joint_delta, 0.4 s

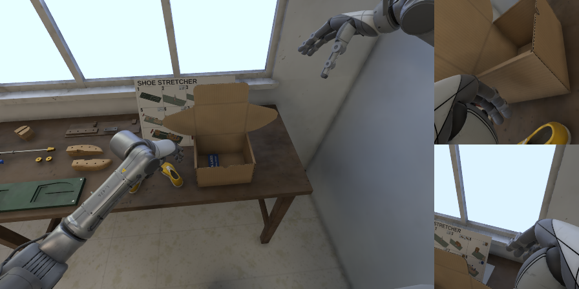R joints 40 75 -16 117 83 -68 57, 630 -321 482, 0 50 -87, 100 0 0, 104, tips 9 -10 133, 25 112 135, 6 113 135, -11 113 131. L joints 24 25 -35 102 33 -66 -13, 628 112 95, 15 10 -98, -56 83 -1, 57, tips 13 -14 134, 25 -88 135, 7 -88 135, -11 -88 131. Torso joints 859. Base. Head -7 49. Camera 133 -11 755, 65 -8 -75, -12 -99 0

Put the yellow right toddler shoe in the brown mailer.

Rt500500500i500500500m500500500r500500500 L497497496485497515492499t500500500i500501501m500500500r500500500 B500500500
